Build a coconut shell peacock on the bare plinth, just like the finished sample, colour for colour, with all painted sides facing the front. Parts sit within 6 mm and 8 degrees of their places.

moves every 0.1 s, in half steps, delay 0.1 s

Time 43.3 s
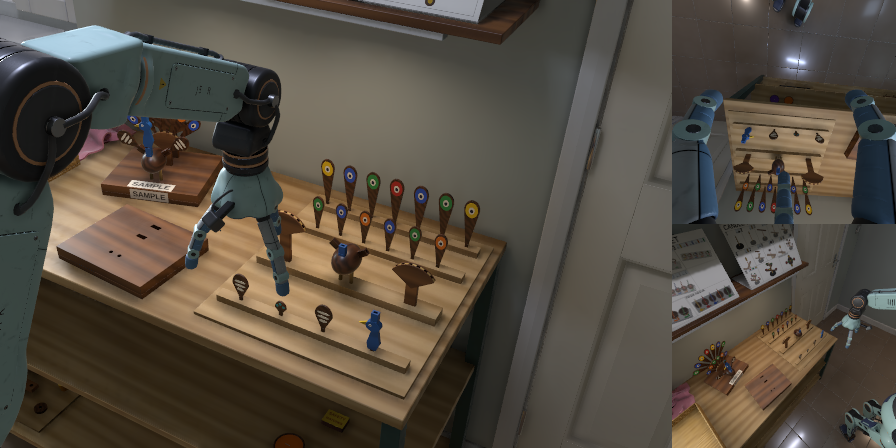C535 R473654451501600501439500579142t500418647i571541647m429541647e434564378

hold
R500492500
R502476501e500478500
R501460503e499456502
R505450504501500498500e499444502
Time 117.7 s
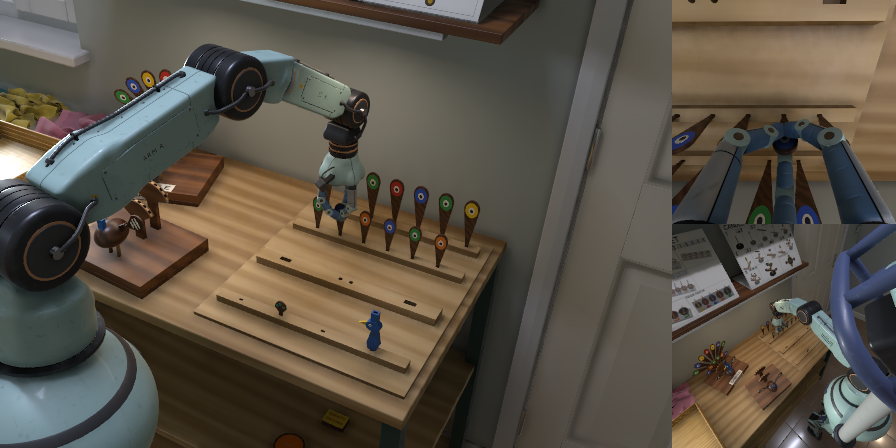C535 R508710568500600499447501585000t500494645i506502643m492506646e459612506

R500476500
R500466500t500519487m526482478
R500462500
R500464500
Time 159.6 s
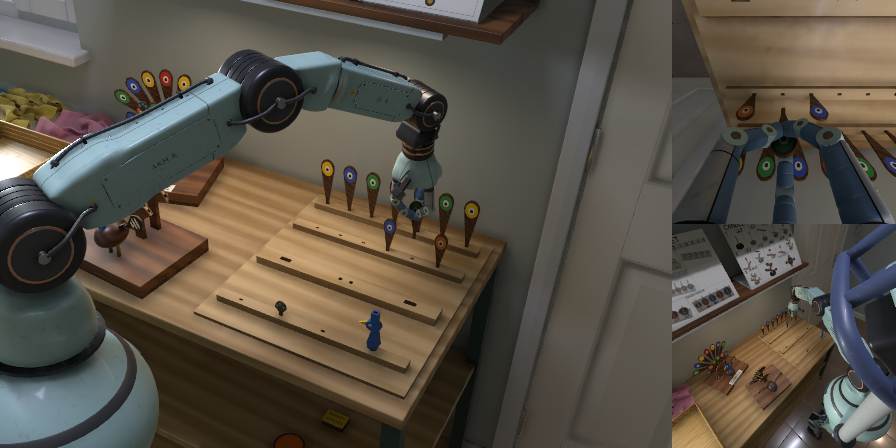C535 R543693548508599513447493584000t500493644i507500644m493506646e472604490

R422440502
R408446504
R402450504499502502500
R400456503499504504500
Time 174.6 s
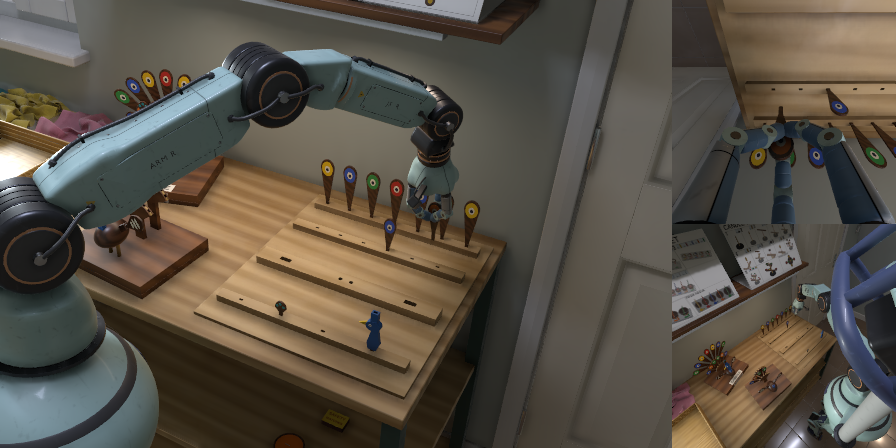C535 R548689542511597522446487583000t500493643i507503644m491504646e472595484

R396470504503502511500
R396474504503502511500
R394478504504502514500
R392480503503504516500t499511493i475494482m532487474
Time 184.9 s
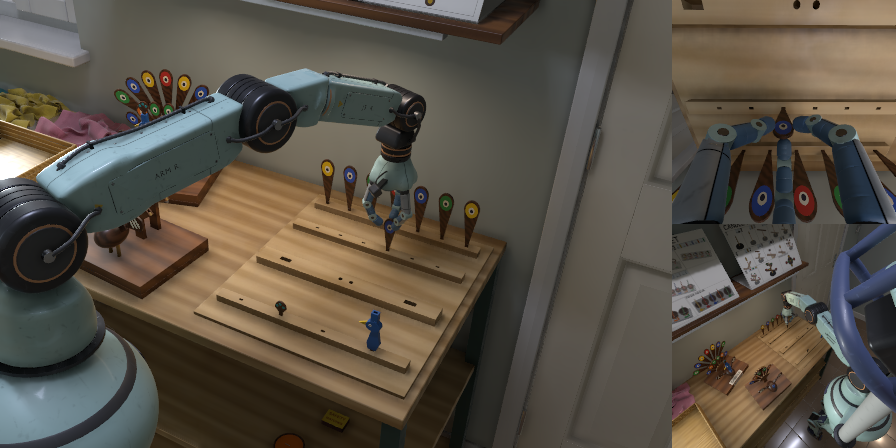C535 R533706555500600500447500585021t500481646i516509647m485509647e471623498

R500522500501502498500t500504500i496498500m505497500
R500516500t500504501i496498500m505497500
R500510500500500500500t500504501i496497500m505497500
Rt500505500i495497500m505497500
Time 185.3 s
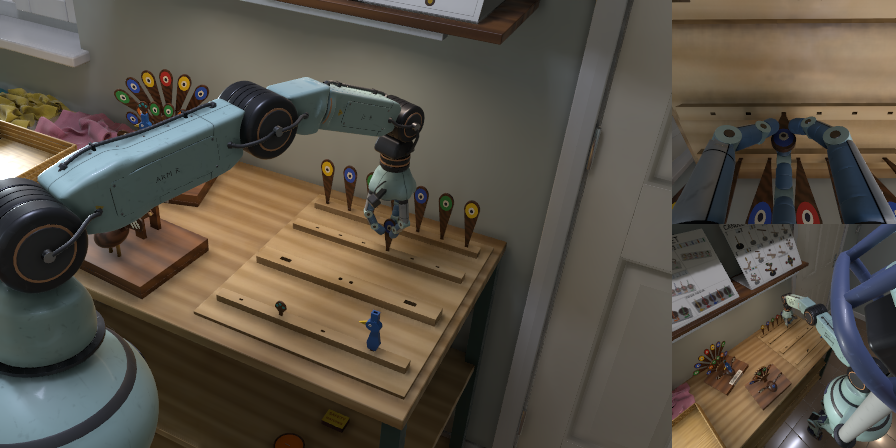C535 R533710555501600500447500585011t500486647i512507647m490506647e471624498

Rt500506500i499500500m501500500
Rt500508496i489495494m512493493
Rt500515490i479490485m523487482
Rt500520485i472486477m531482473
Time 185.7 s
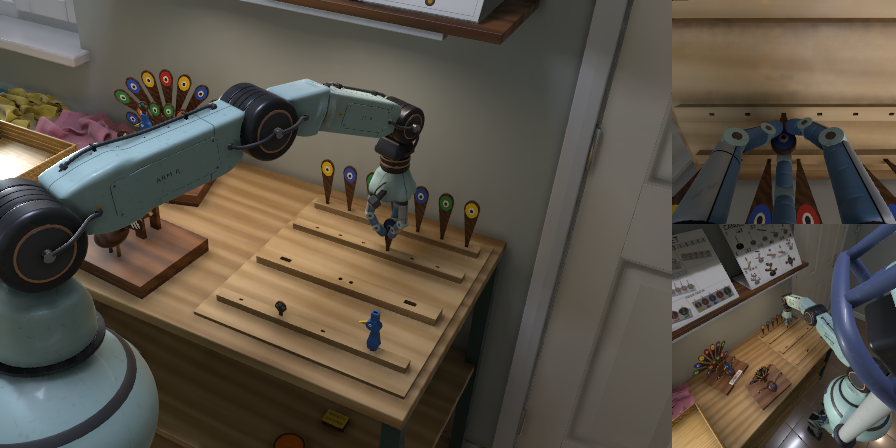C535 R533711555501600500447500585003t500491646i508503645m491506648e471625498

Rt500518488i476490482
R500496500t500518489i477492484m529481475
R500490500i476489482m527481477
R500482500m528481476
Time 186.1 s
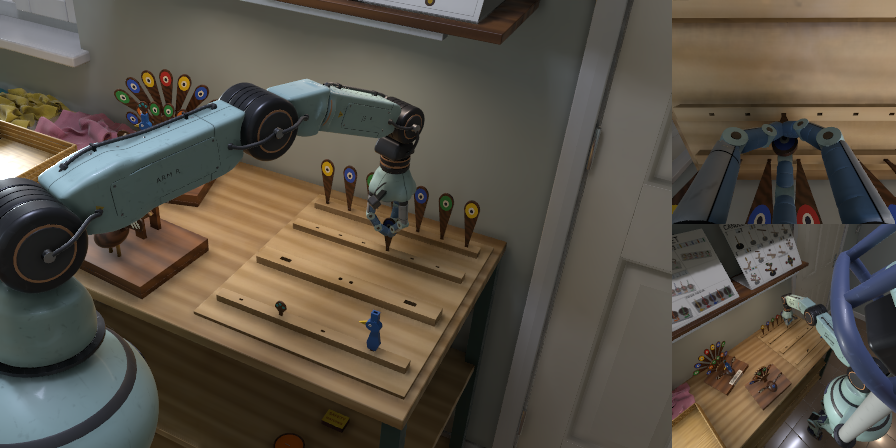C535 R533710555501600500447500585000t500492645i506501644m493506646e471624498

R500472500
R500464500t500519488
R499460497
R499468497m527482477
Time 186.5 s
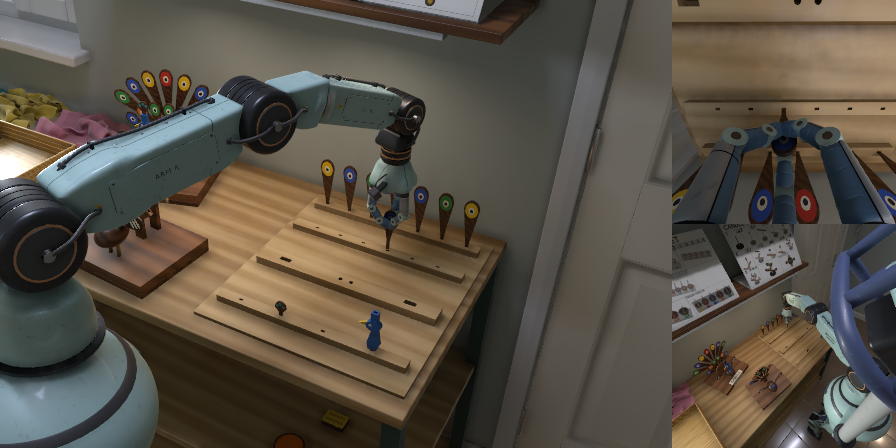C535 R533705555501600500447500585000t500492645i507500644m493505646e471621498

R500476500
R500488500
hold
hold
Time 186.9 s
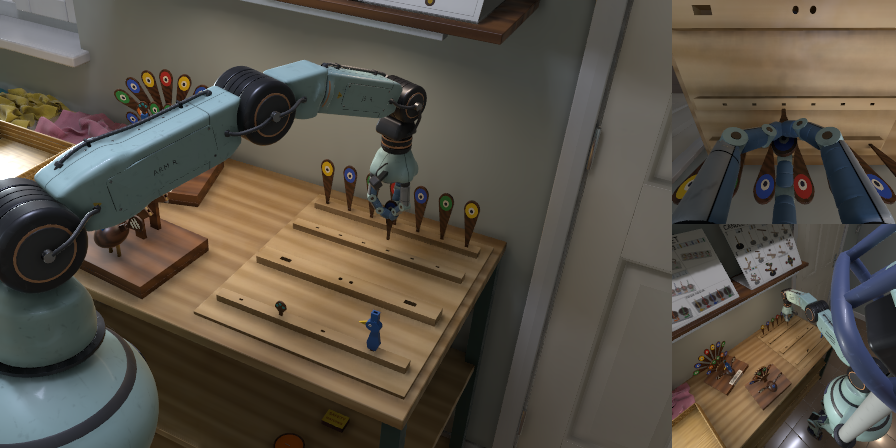C535 R533700555501600500447500585000t500492645i507500644m493505646e470617497

hold
R497484501
R491466501
R471454499501500503500
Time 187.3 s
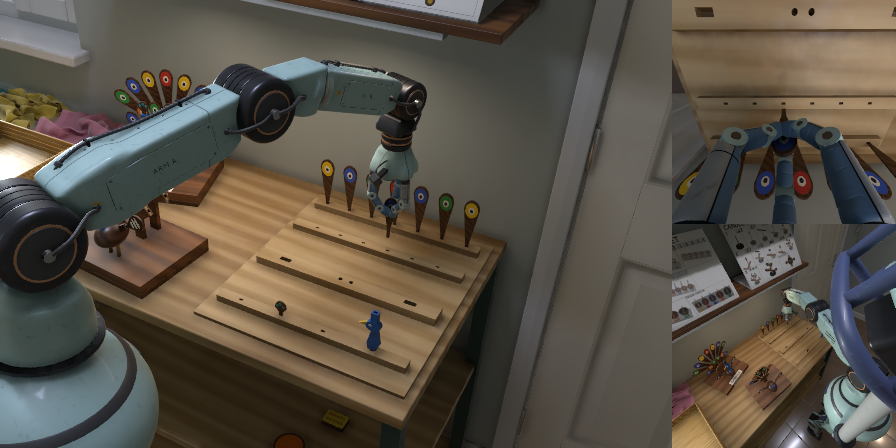C535 R533697555501600500447500585000t500492645i507500644m493505646e470617497

R446450497503502505500
R425446497505504510500
R413452495506504513500
R406458491507504517500
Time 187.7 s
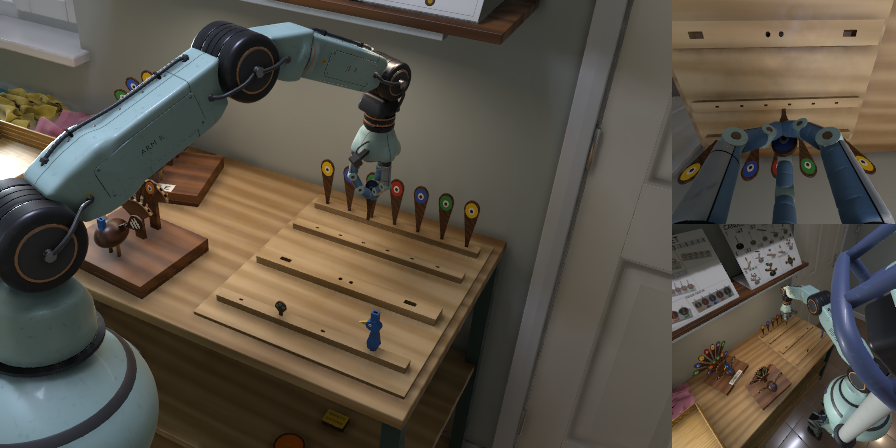C535 R520687554496600504449495586000t500492645i506500644m493505646e464599496

R405466488510506520500
R403474488512506523500
R402482485512506523500
R399488482512506523500
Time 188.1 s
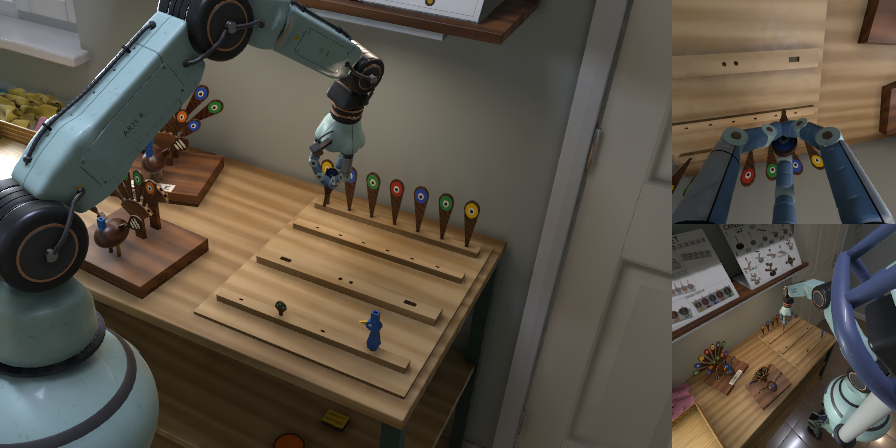C535 R496680552481597513455480587000t500492645i507500644m493505646e454579489

R401492483512506523500
R401498483511506525500
R401502481511508525500
R401504481512508523500
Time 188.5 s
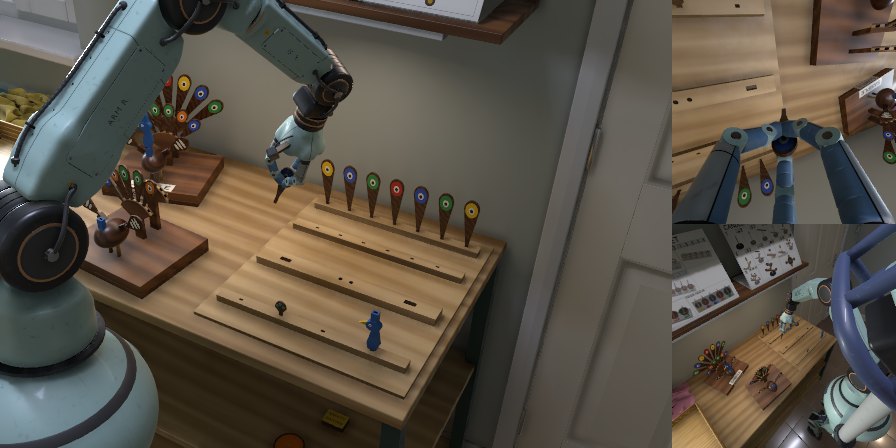C535 R474679548467592523464465587000t500492645i507500644m493505646e447569484

R401506483512506523500
R400510485512506523500
R401512487512506523500
R400514491512506523500
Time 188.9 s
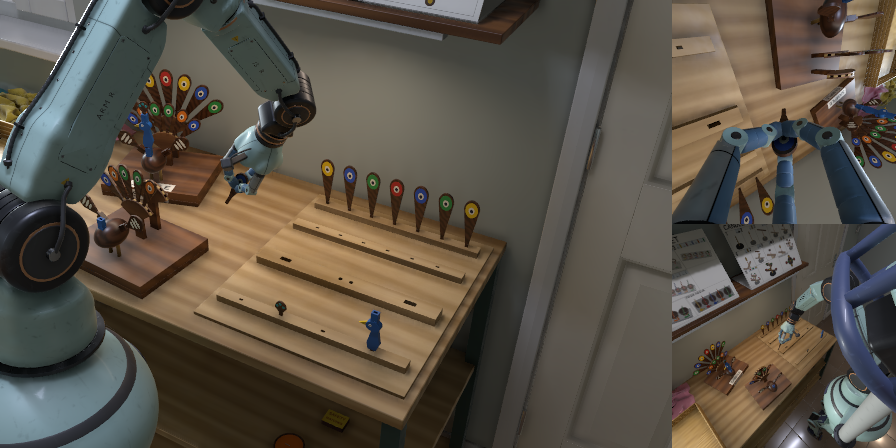C535 R454680545456584531473455585000t500492645i507500644m493506646e443565482

R399516493510504520500
R401520495510504516500
R406522499506504513500
R421524504503502509500
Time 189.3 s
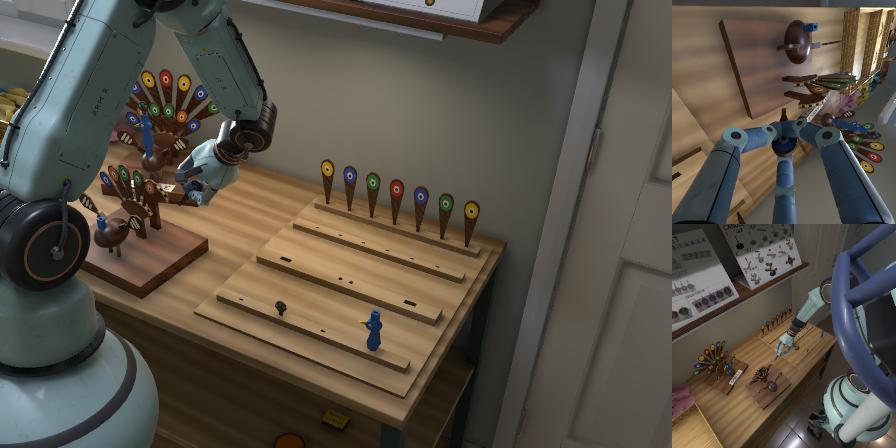C535 R430684544446575539484445582000t500492645i507500644m493506646e437563483

R443526507503500505500
R464522507
R481516507
R492508504
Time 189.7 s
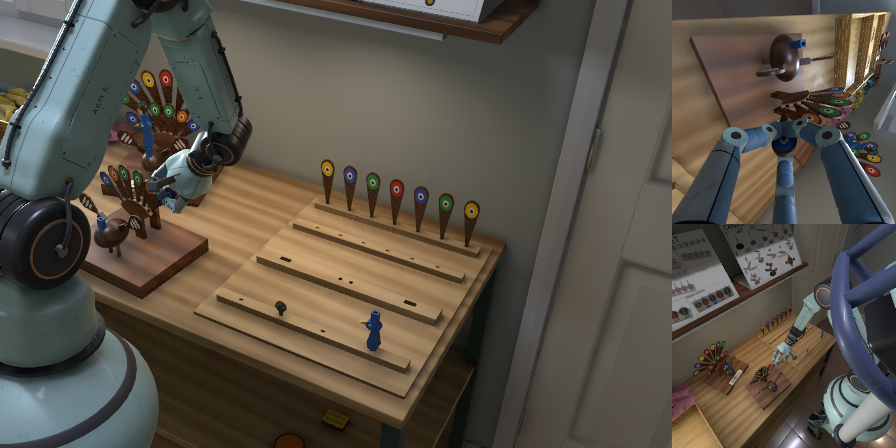C535 R421689545445573540485444582000t500492645i507500644m493506646e435565488

R497504501
R500502500
hold
hold
R499500502
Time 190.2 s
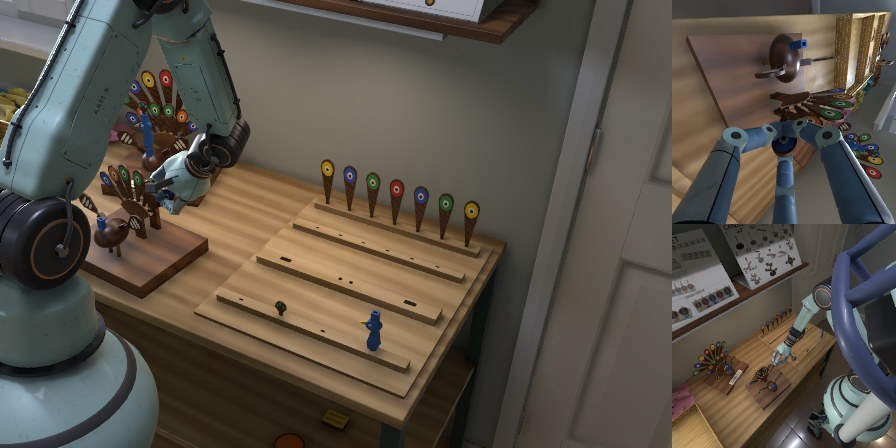C535 R420689546445573540485444581000t500492645i507500644m493506646e435566488

R497500503
R496502507503500499500
R493502508
R494502506
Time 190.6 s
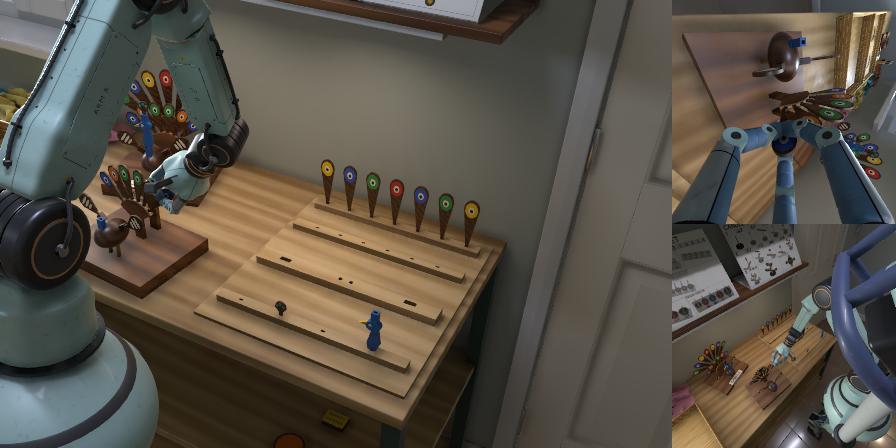C535 R420690547445573541485443581000t500492645i507500644m493506646e435566489

R494502506500502500500
R494504504
R495506503
R497504501
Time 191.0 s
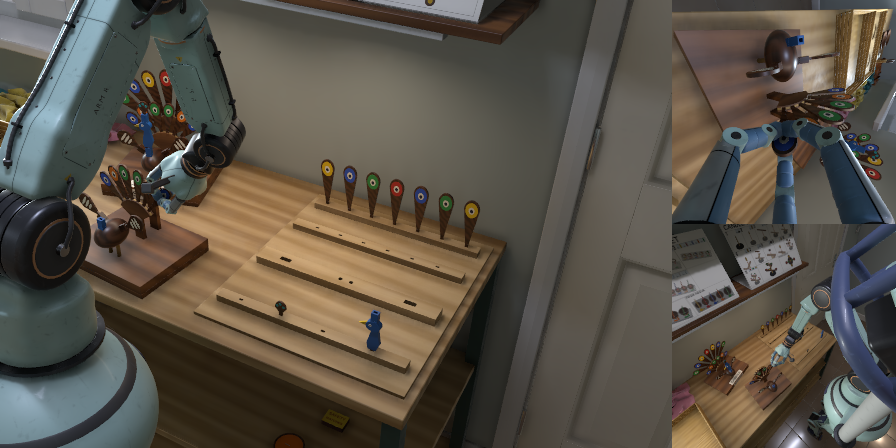C535 R418690548445573541485443581000t500492645i507500644m493506646e434566490

R497504501
R497504501
R497506503
R494506504
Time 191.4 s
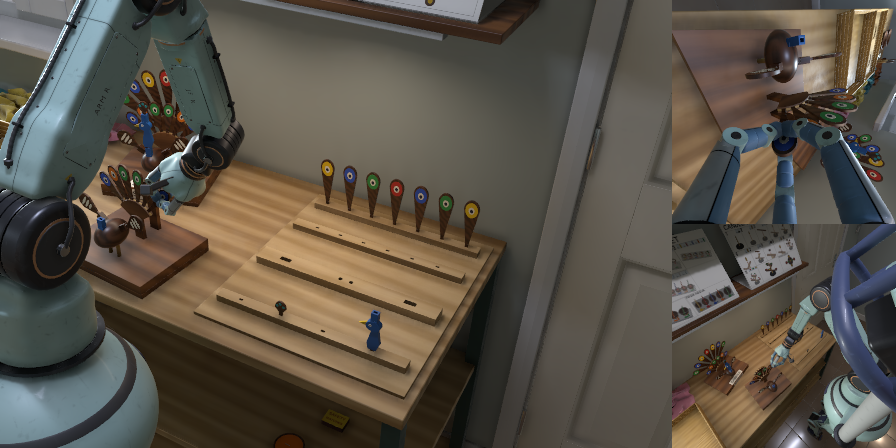C535 R418692548445573541485443581000t500492645i507500644m493506646e434567491

R494506504
R495508503
R495508503
R495506503
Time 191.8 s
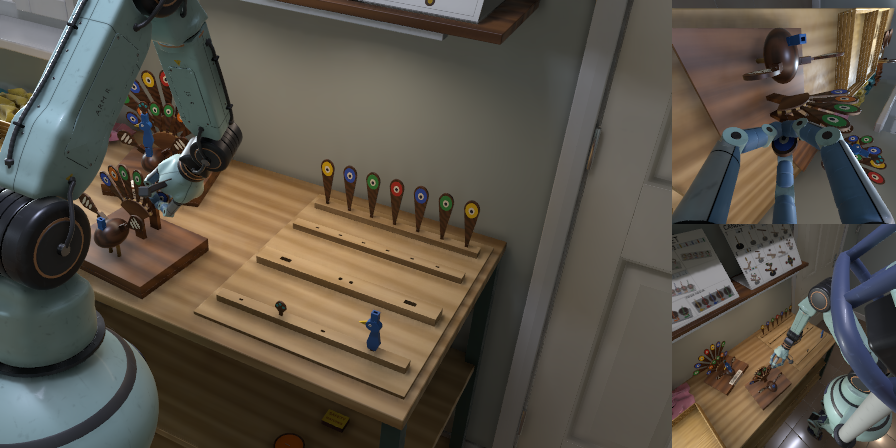C535 R417693549445573541486443581000t500492645i507500644m493506646e434568492

R495506503
R495504503
R497502501
hold
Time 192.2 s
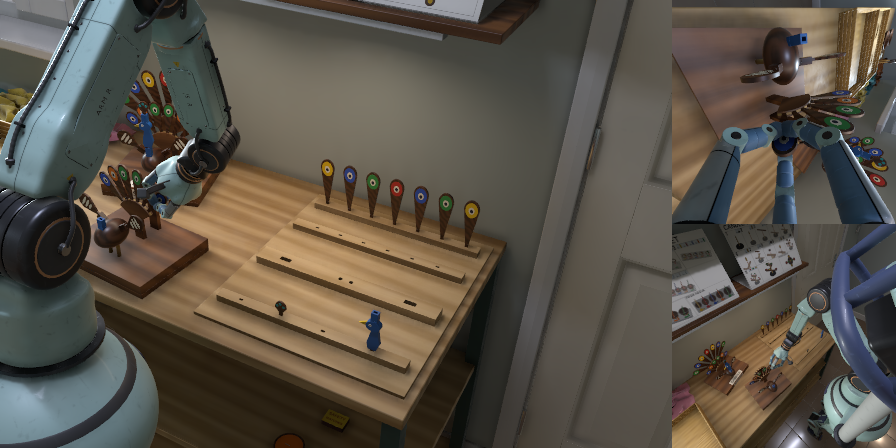C535 R416694549445573541485443581000t500492645i507500644m493506646e434569493

hold
Rt500510494i487495492m515490490
Rt500501500i499500500m501500500
R500500500t500498500i502501500m498501500
Rt500496500i503502500m497502500
R501500498t500490500i509506501m490505499
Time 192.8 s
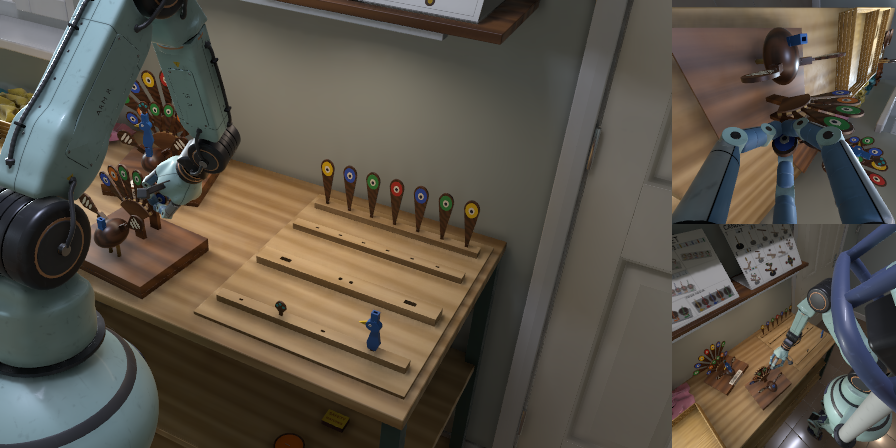C535 R416694549445573541486443581004t500490646i508501644m491507647e434569493

R506498496t500483501i515512502m481509499
R516496488t500485501i515512502m484507500
R527494481t500490500m490504500
R537492476t500496501
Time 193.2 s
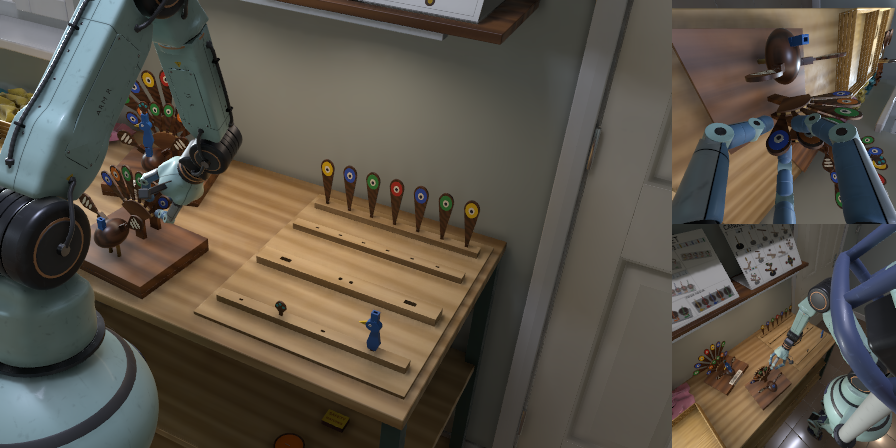C535 R418693548445573541485443581037t500474646i522511646m475515646e436568491

R544490474t500498500
R550488482i501501500
R557486491501500498500
R572482504500500494500
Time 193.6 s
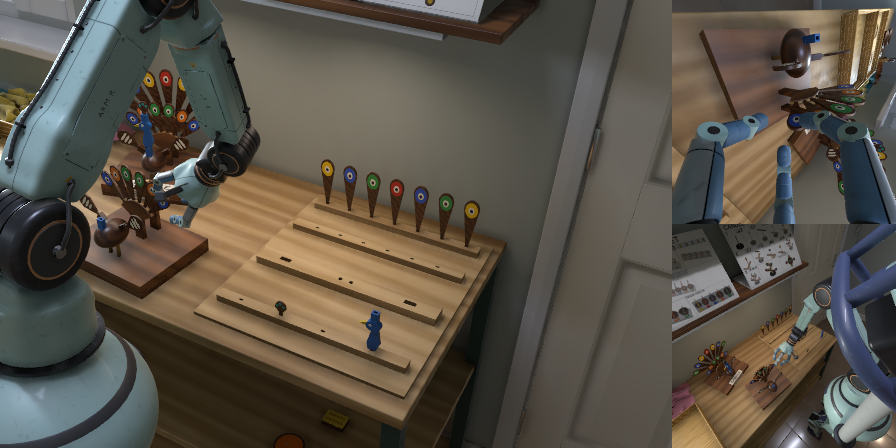C535 R427691543445573542486443581043t500471646i525514646m474515646e439567488

R587480518499498489500
R593480526500498485500
R593480530501498484500
R593480536500498479500
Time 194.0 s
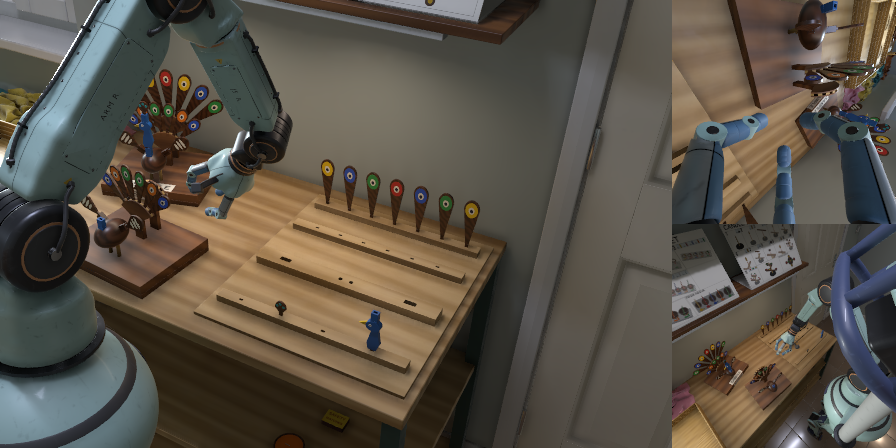C535 R445687546450576541481444581043t500471646i526514646m474515646e444567484

R592480540501498477500
R590482542501500477500
R591482544501500477500
R590482546501498477500
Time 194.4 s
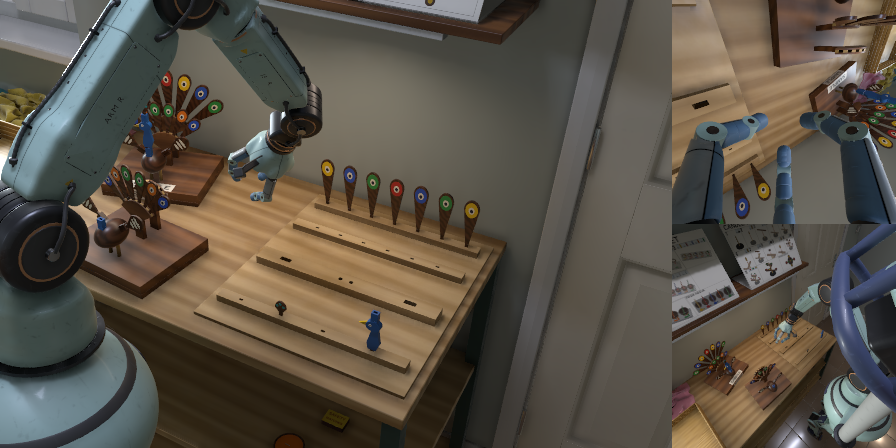C535 R465683554462583541471447580043t500471646i526514646m474515646e447570484

R590484548501498477500
R588486547501498477500
R587488549502498475500
R587490549502500475500
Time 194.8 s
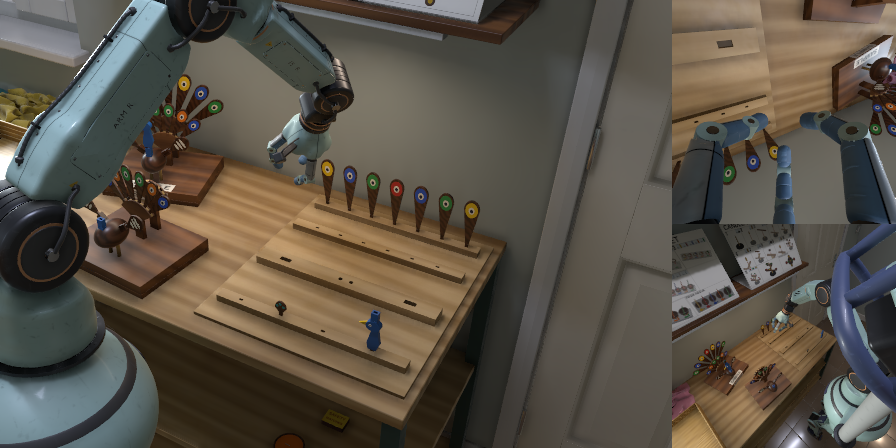C535 R486679564475588540461453579043t500471646i526514646m474515646e451575488

R587492549501500477500
R589496550501498477500
R587502551502498480500
R585516549501500484500
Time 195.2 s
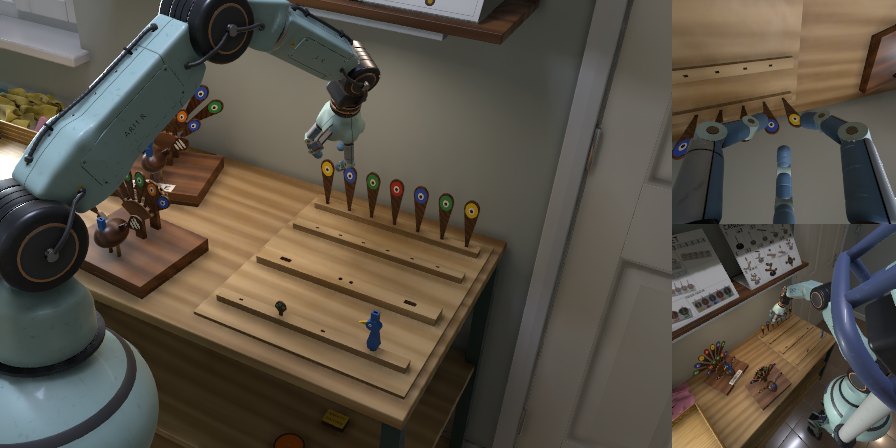C535 R505677575490591540453460578043t500471646i526514646m474515646e457585493

R581528543502500488500
R561540532503500490500
R541548522
R521538513
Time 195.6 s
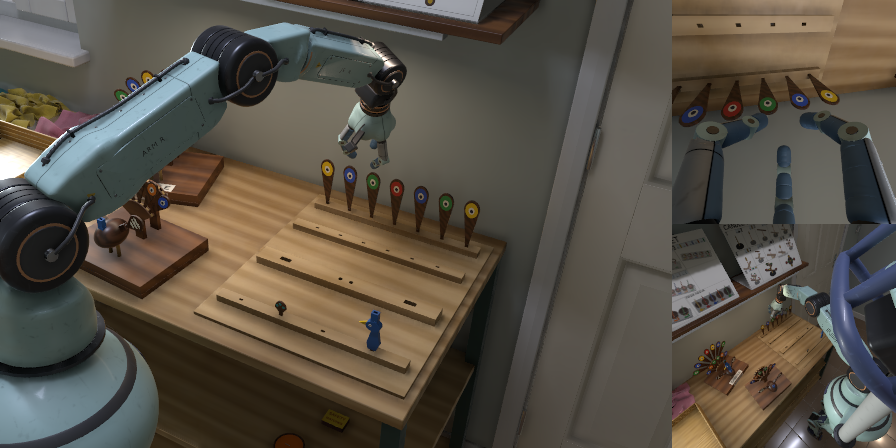C535 R523684584498591541449464578043t500471646i526514646m474515646e465608499

R509524505501500498500
R501512503
R499506502
hold
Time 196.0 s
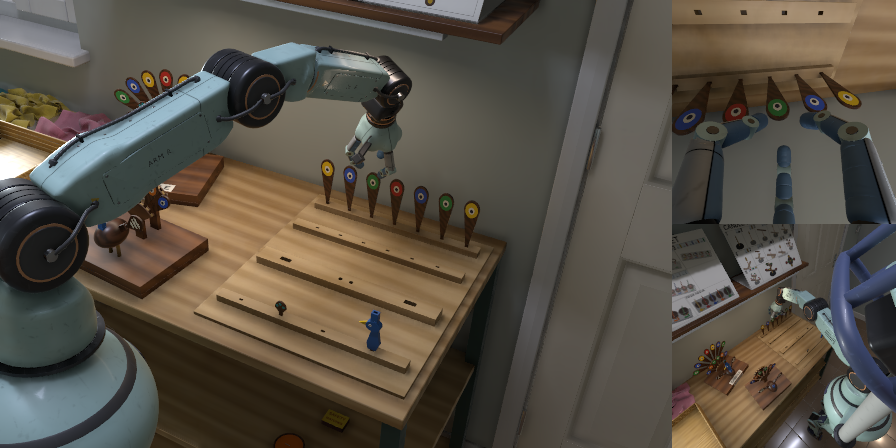C535 R525688585499591541448465578043t500471646i526514646m474515646e466612500

hold
hold
R500508500t500504500i496498500m504498500
R499516497
R499526497t500504500
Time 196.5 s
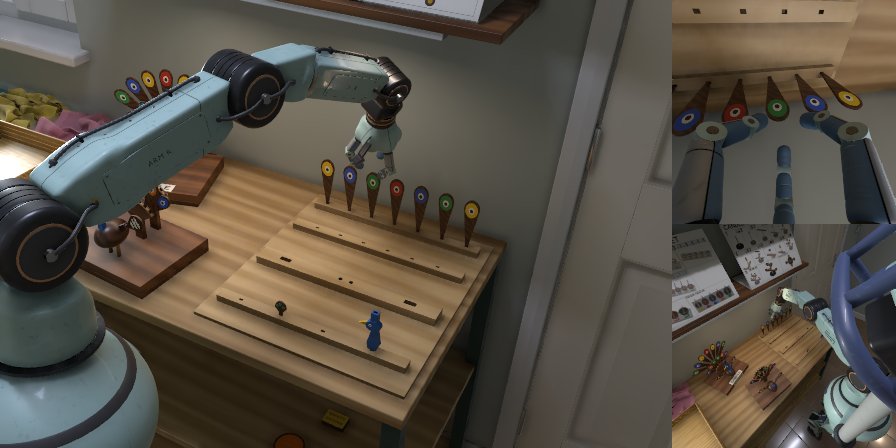C535 R525690585499591541448465578040t500473646i524514646m475514646e466612500

R500532500t500504500i496498500m504498500
R500536500t500504500m504498500
R500538500t500504500i496498500
R500536500t500504500i496498500m504498500
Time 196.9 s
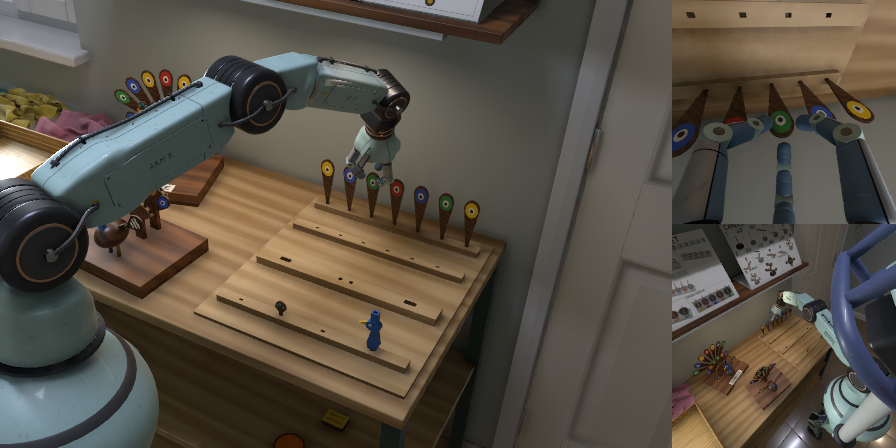C535 R525697585499591541448465578030t500478646i520511646m480512646e467616500

R500534500t500504500m504498500
R500528500t500504500i496498500m504498500
R500524500t500504500i496498500m504498500
R500518500t500504500m504497500
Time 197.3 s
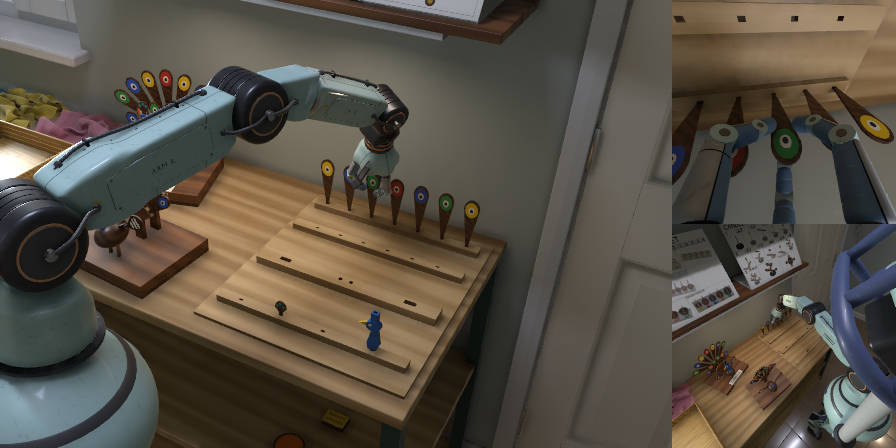C535 R525704585499591541448464578021t500482646i516509646m484510646e468620501

R500510500t500504500i496498500m504497500
R500504500t500504500i496498500m504497500
Rt500504500i496498500m504498500
Rt500504500i496498500m504498500
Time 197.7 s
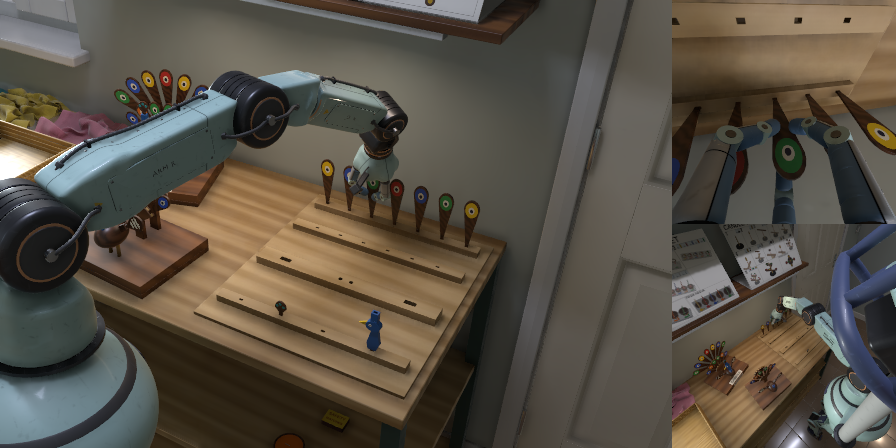C535 R525706585499591541448464578011t500487646i512507646m488507647e468621501

Rt500504500i496498500m501500500
Rt500504500i496497500m500500499
Rt500505500i495497500
Rt500505500i495497500
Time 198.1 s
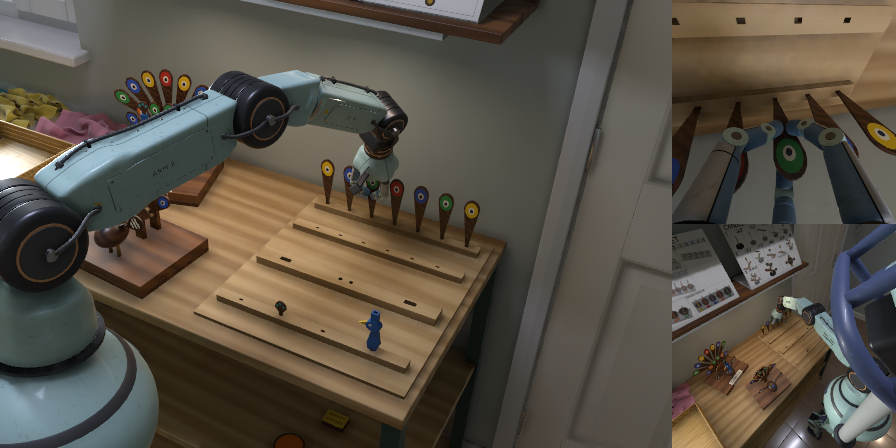C535 R525706585499591541448465578006t500491647i509505647m488507647e468621501

Rt500503498i495497497m506496497
R500496500t500509494i487493491m515491492
R500492500t500514490i481489484m522487486
R500482500t500511493i485492489m518490489
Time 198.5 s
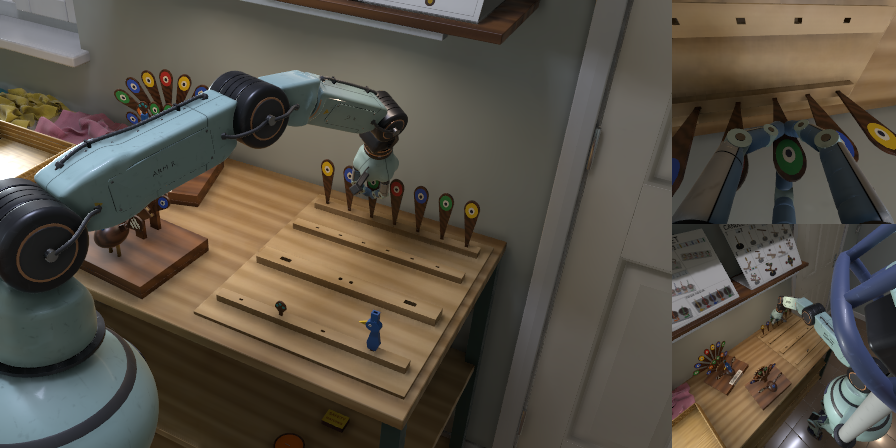C535 R525705585499591541448465578003t500493646i507503647m488507647e468621501

R500474500
R500466500t500511494i484492489m518490489
R500462500i486492490m516491490
R500466500
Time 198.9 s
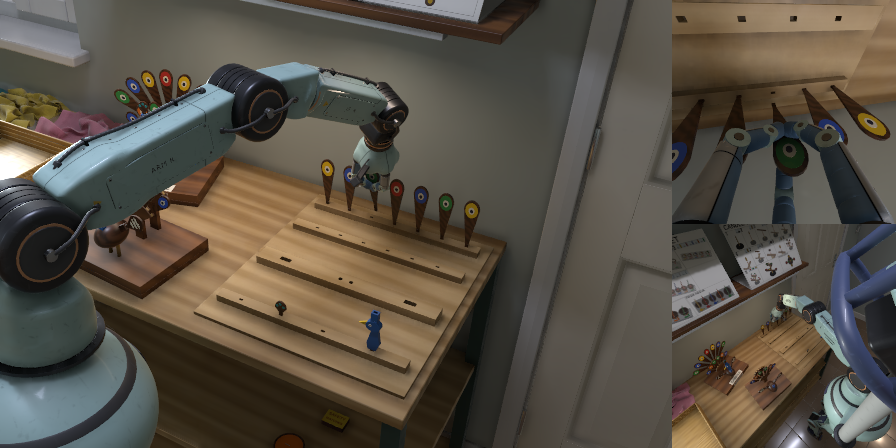C535 R525699585499591541448465578000t500494645i506503646m490506646e467616500

R500476500
R500486500
hold
hold
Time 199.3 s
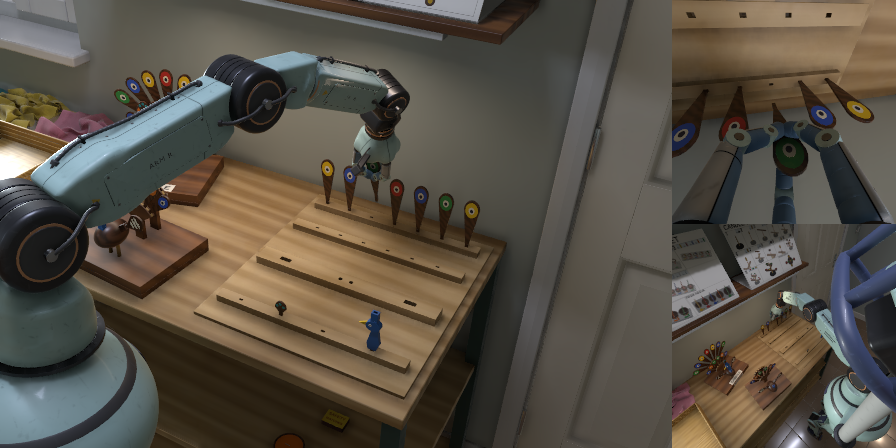C535 R525694585499591541448465578000t500494645i506503646m490506646e467614500

hold
R496484499
R489466494
R468450483499500497500
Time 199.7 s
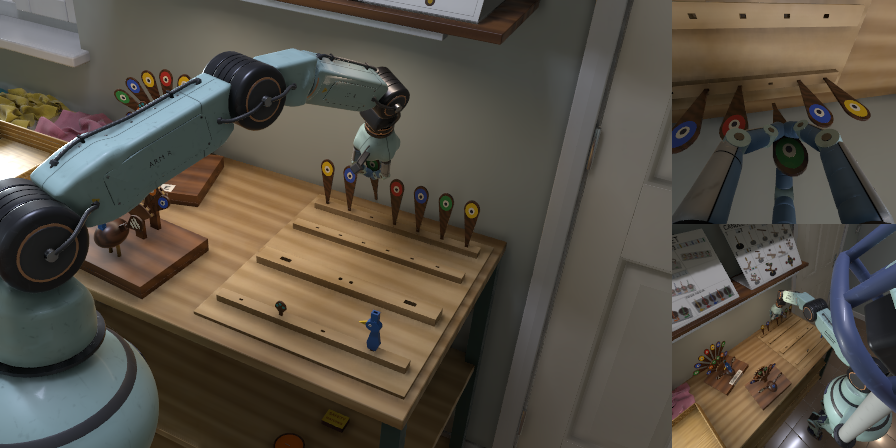C535 R525692585499591541448464578000t500494645i506503646m490506646e466613500

R442448473497500497500
R418450475494502494500i484492489m517490489
R405460482490502493500t500513492i482491487m519489488
R396468492489502490500t500515491i480489485m521488486
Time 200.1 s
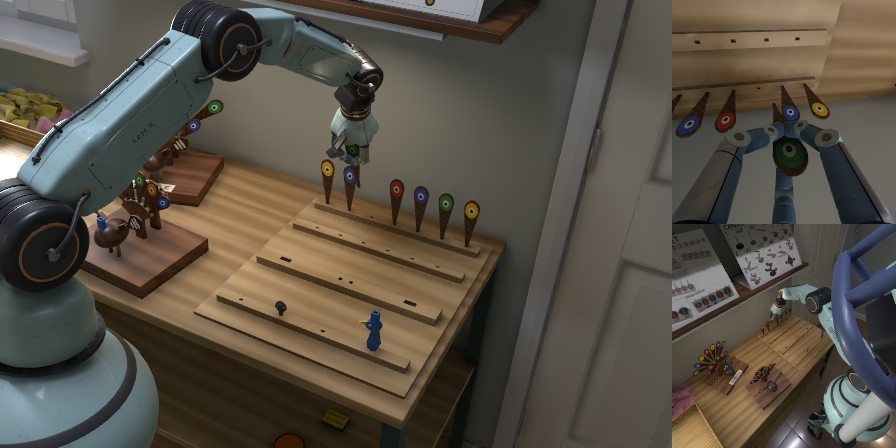C535 R508681580504592538448470580000t500494645i506503646m490506646e454587496

R394474497485504487500t500516490i480489484m521487485
R392478501483504486500
R391480505482504484500
R391482507482504484500
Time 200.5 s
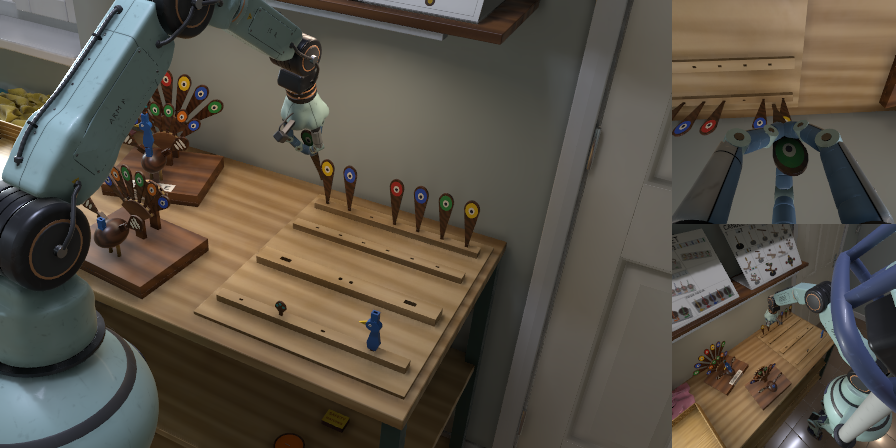C535 R488676579514595529448482583000t500494645i506503645m490506646e442576496

R390484509482504484500
R391486511483504482500
R392488509483506482500
R392488509482506484500t500513493i482491488m518489488
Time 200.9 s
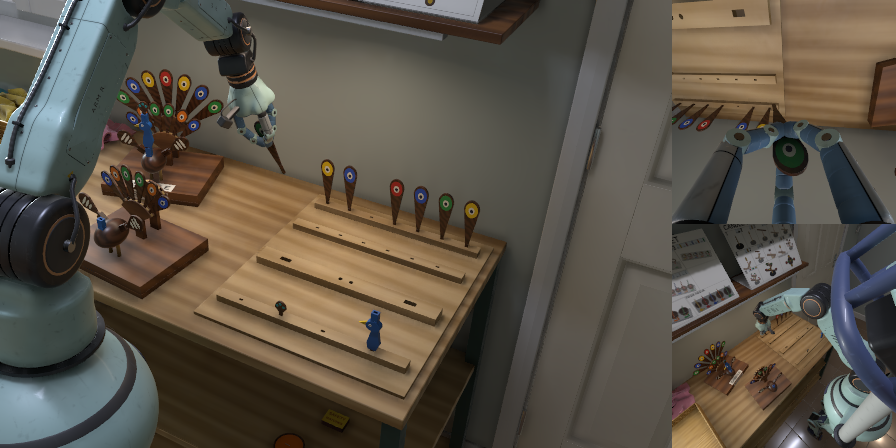C535 R461673581529595515450501586000t500494645i506503645m490506646e423571499

R391490511482504484500t500511494i485492490m516491490
R393490512482504484500t500513493i483491488m518489488
R391492511483506482500t500515491i480490485m520488486
R394494510483506482500t500516490i479489484m521487485
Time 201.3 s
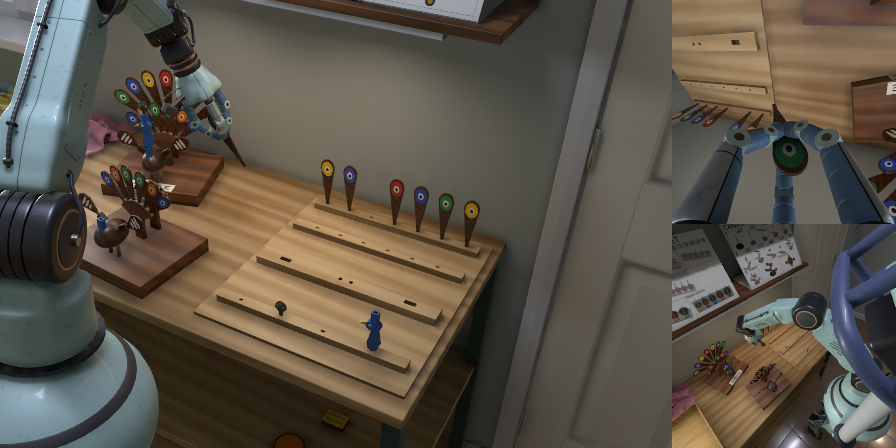C535 R441671583539592504453517587000t500494646i506503646m490506646e413572503

R391494511482504484500
R389496511482504484500t500514492i482490487m519489487
R391498511483504482500t500515490i480489484m521487485
R391500511485504482500
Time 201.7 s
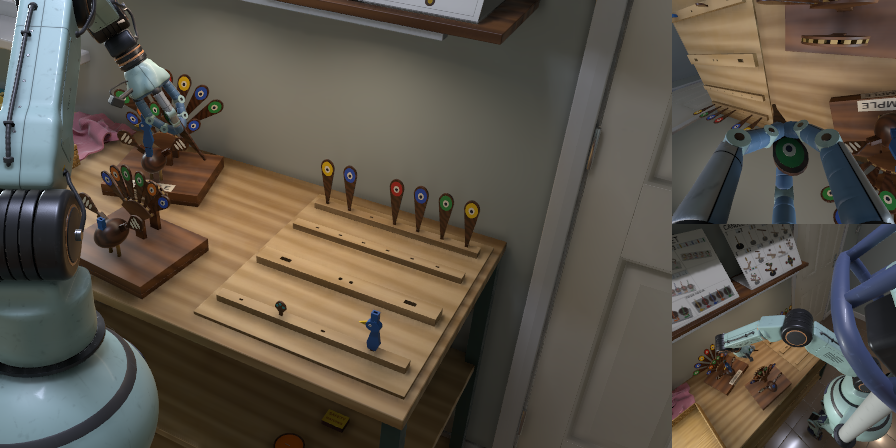C535 R415669585552584489461535585000t500494645i506503646m491506646e395584512

R390504509486504485500
R391508505487504487500
R396514504489502490500t500515491i480489485
R404526498490502491500
